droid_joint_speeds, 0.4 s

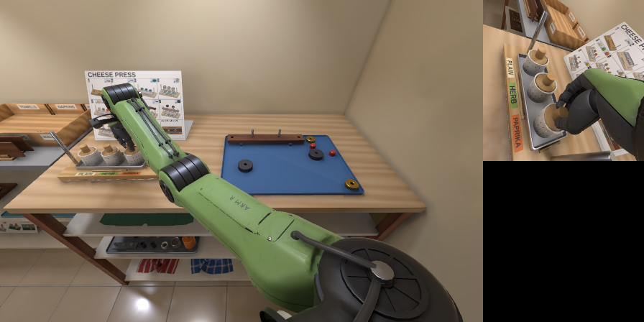R joints 73 -8 44 -79 -6, 767 -57 971, 2 -2 -100, 98 22 2, 14, tips 14 32 124, 24 60 125, 6 61 125, -10 43 56. Torso joints 588. Base. Head -38 41. Camera 117 -52 1352, 59 -46 -66, -61 -79 0

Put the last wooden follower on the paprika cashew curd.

[0.00, 0.00, 0.00, 0.00, 0.00, 0.87, -0.002, -0.033, 0.010, 0.004, 0.019, 0.005, 0.000, 0.016, 0.007, 0.000, 0.000, 0.000, 0.000, 0.000, 0.000, 0.000, 0.00, 0.00]
